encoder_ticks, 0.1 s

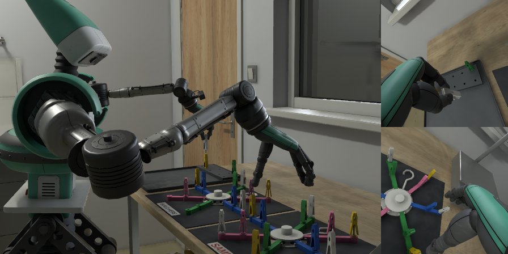R joints 61 65 -45 111 -120 79 -142, 524 -285 187, 0 0 -100, 100 0 0, 96, tips 15 -12 123, 21 106 124, 4 106 125, -13 107 122, -28 104 102. L joints 116 89 -107 108 63 -70 53, 484 470 180, 1 0 -100, -87 -49 -1, 1, tips 15 -34 124, 16 -56 125, 7 -45 63, -10 -42 56, -22 -42 51. Torso joints 301. Base. Camera 187 -1243 441, 14 98 -13, 99 -14 -2
2742,2789,1537,3314,678,2948,433,96,15,-12,123,21,106,124,4,106,125,-13,107,122,-28,104,102,3366,3055,829,3276,2764,1251,2653,1,15,-34,124,16,-56,125,7,-45,63,-10,-42,56,-22,-42,51,301,0,0,2048

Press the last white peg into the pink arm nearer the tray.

2742,2788,1537,3314,678,2948,433,96,15,-12,123,21,106,124,4,106,125,-13,107,122,-28,104,102,3386,3010,808,3388,2717,1116,2892,0,16,-45,121,18,-45,122,7,-45,62,-11,-42,57,-21,-42,51,301,0,0,2048
